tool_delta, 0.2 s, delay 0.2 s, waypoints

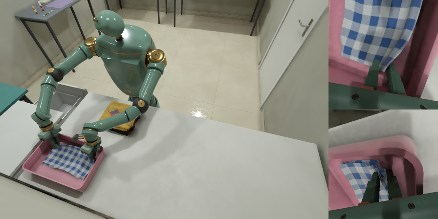R -699 928 484, 4 93 -36, 29 33 90, 15. L -450 925 403, -23 94 -27, 30 33 90, 17. Base. Camera 964, -3 78 63, 100 3 0

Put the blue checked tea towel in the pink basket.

R499501498496500501502 L500502498497500500500 B500500500
